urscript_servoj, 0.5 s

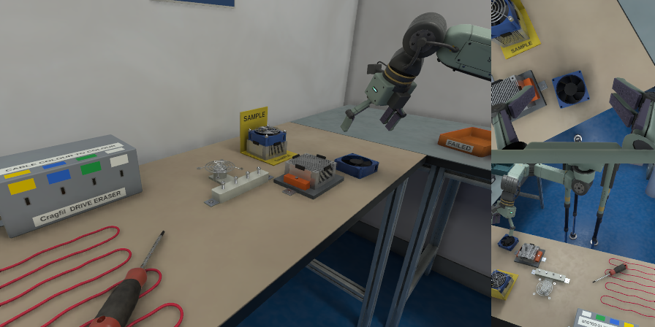R joints 94 92 -71 115 -99 85 42, 671 -299 921, 44 -17 -88, -36 -93 0, 120. Torso joints 590. Base. Camera 314 400 1128, 71 -59 -40, -64 -77 1
servoj([1.6435, 1.6120, -1.2452, 2.0113, -1.7196, 1.4855, 0.7318])
rq_move(0)
set_torso([0.590])
set_base([0.000, 0.000, 0.0000])

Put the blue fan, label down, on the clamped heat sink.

servoj([1.6640, 1.5759, -1.2585, 2.0247, -1.7238, 1.4499, 0.6409])
set_base([0.000, 0.000, 0.0001])
